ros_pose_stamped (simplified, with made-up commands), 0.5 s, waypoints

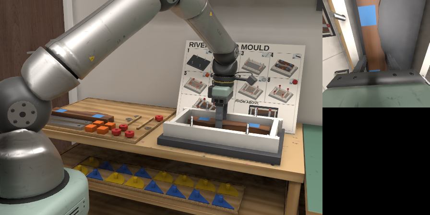R 584 -290 50, 0 0 -100, -100 1 0, 57. Base. Camera -430 -472 375, 90 35 -27, 36 -93 2
pose: {position: {x: 0.5842, y: -0.2899, z: 0.0495}, orientation: {x: -0.702, y: 0.712, z: 0.000, w: 0.001}}
gripper: {position: 0.0570}
base: {forward: 0.0000, left: 0.0000, turn_left: 0.000}

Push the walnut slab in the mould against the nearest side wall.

pose: {position: {x: 0.5584, y: -0.3151, z: 0.0681}, orientation: {x: -0.702, y: 0.712, z: 0.000, w: 0.001}}
gripper: {position: 0.0170}
base: {forward: 0.0000, left: -0.0002, turn_left: 0.000}
